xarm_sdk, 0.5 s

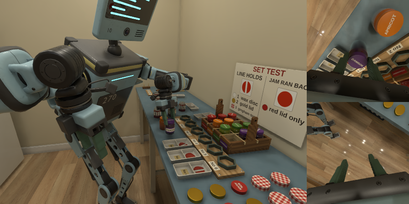R 406 -407 225, 2 19 -98, 99 -10 0, 55. L 397 80 93, 23 -8 -97, 34 94 0, 47. Base. Camera 706 -630 460, -47 82 -32, 87 49 -1
right.set_servo_cartesian([406.1, -406.7, 224.6, 180.0, -11.1, 84.0])
right.set_gripper_position(427)
left.set_servo_cartesian([397.1, 79.7, 92.6, 180.0, 14.4, 160.4])
left.set_gripper_position(362)
base.move(0.0, 0.0, 0.0)

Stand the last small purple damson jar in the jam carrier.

right.set_servo_cartesian([405.8, -406.8, 224.6, 180.0, -11.1, 84.0])
left.set_servo_cartesian([483.6, 89.8, 149.0, 180.0, 14.2, 164.5])
left.set_gripper_position(288)
base.move(-0.1, 0.1, 0.0)
